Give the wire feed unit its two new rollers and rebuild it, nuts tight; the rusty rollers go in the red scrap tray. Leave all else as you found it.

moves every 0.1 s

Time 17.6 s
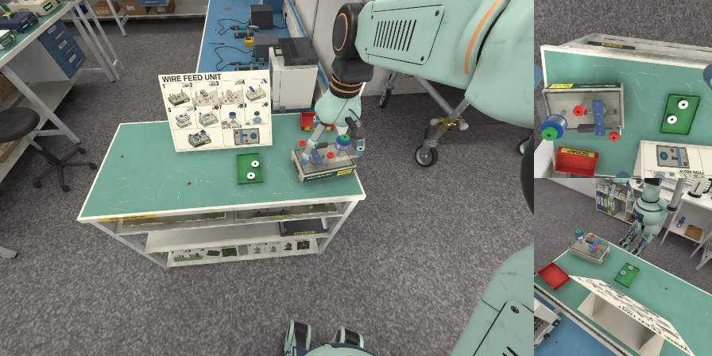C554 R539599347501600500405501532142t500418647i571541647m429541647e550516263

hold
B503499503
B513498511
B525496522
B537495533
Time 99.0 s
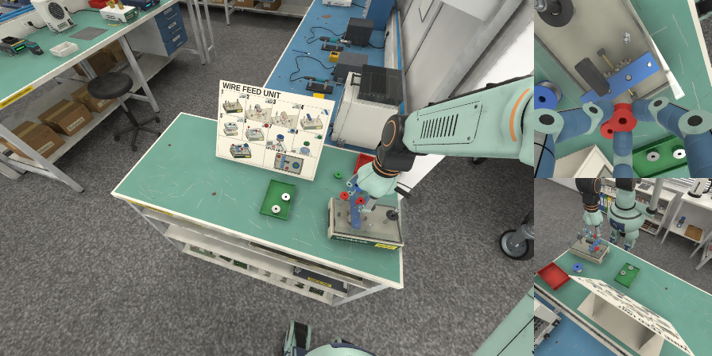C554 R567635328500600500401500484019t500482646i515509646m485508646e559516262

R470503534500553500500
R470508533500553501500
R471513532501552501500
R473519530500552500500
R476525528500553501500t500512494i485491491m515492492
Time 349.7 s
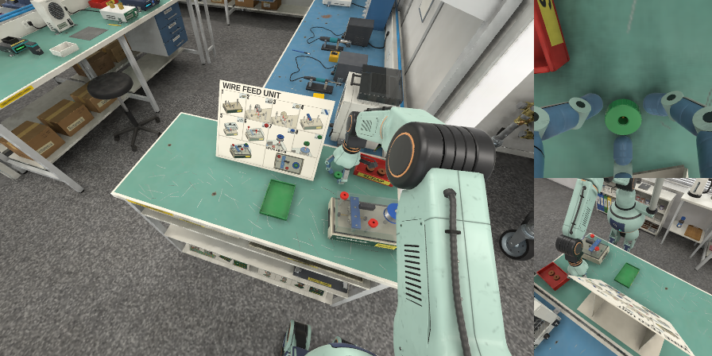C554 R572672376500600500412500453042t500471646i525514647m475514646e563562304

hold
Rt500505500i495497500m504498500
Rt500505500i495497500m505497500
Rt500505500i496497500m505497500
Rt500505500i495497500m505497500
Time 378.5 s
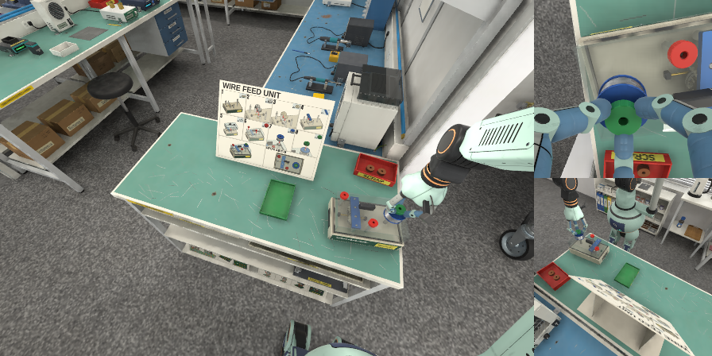C554 R596638321500600500444500583025t500480646i518509646m483511646e569517262

R500499500500554500500
R500499500500554500500
R500499500500554500500i472487482
R500499500500553500500
R500499500500554500500
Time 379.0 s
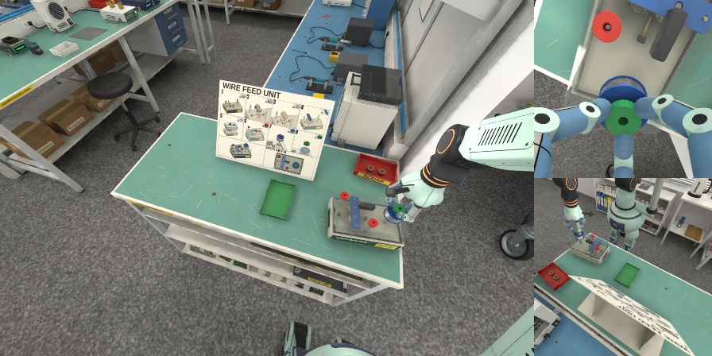C554 R596638321500600500542500591025t500480646i518510646m483511646e569518262

R500499500501552500500
R500499500501545500500
R500499500500538501500i472487482m525482483
R501499500500533501500
R501499500500532500500
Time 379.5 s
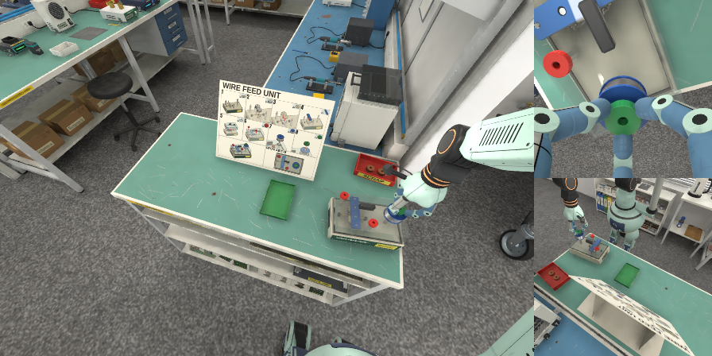C554 R596638321500600500593500536025t500480646i518510646m482510646e569517262

R500499500500532500500
R500499500500533500500
R500499500500533500500
R500499500500533500500
R501499500500533500500i470489481m523480483
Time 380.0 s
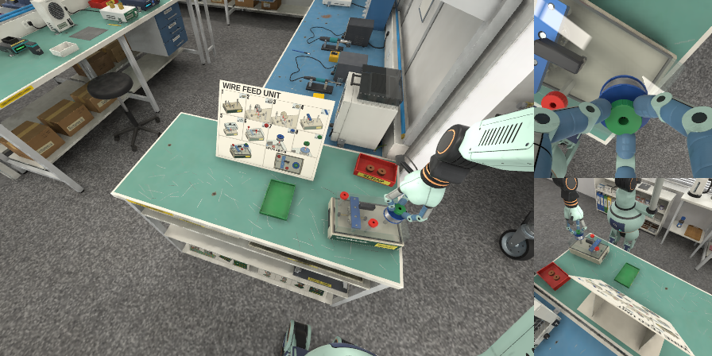C554 R596638321500600500597500475025t500480646i520507646m485513645e569518262

R501499500500532500500
R500499501500524500500i468492481m520477483
R500500500500497500500
Ri467495481m518474483
R501500500500496500500
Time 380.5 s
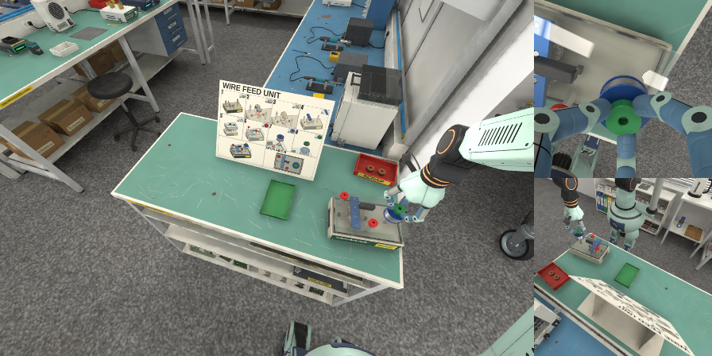C554 R596638321500600500592500461025t500480646i519507646m484513645e569518262

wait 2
Rt500519491i472494485m517478486
Rt500508497i488497496m508491496
Rt500499500i501500500m499500500
Rt500497500i502502500m498501500
Rt500496500i503503500m496502500
Rt500494500i504506500m493502500
Rt500494500i504506500m493501500
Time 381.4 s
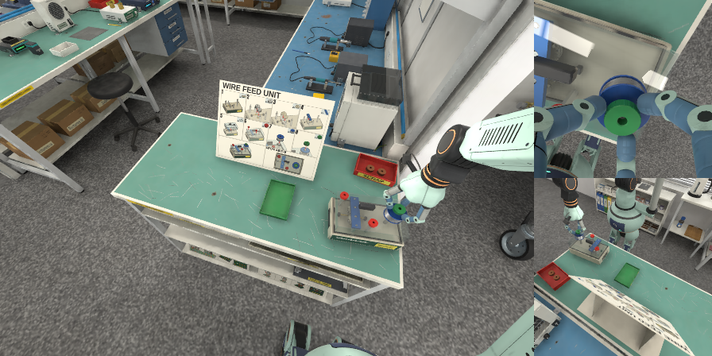C554 R596638321500600500592500460036t500473646i524511646m479515646e569518262

Rt500496500
Rt500499500i501502500m497499500
Rm499499501
Ri500501501
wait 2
R500491500
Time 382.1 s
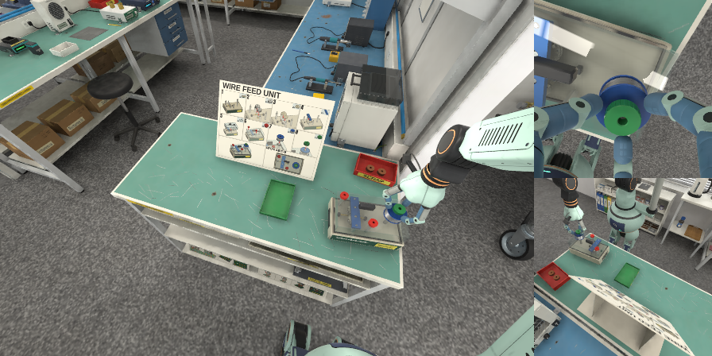C554 R596638321500600500592500460042t500471646i526515647m475514647e569518262

R499482500500499500500
R498476498500492500500
R497474496500482500500t500494501i505503500m494503500
R494471493500467500500t500482501i515509500m484509500
R490470489500455500500t500482500i515509500m484509500
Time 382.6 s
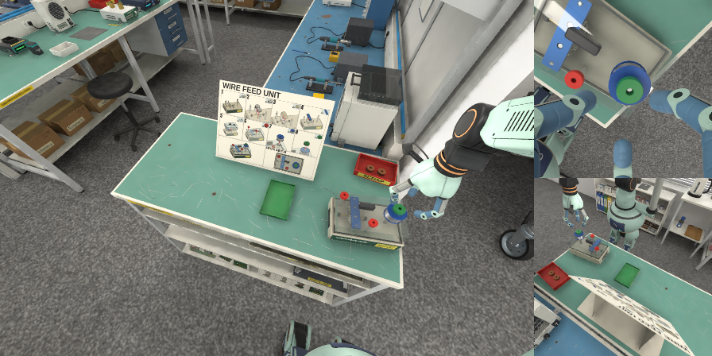C554 R594624319500600500600500497061t500461647i533519647m467519647e565513254

R487471485500449500500
R484472482499446500500
R483475480499445500500
R482478479500445500500t500499500
R480480477500445500500
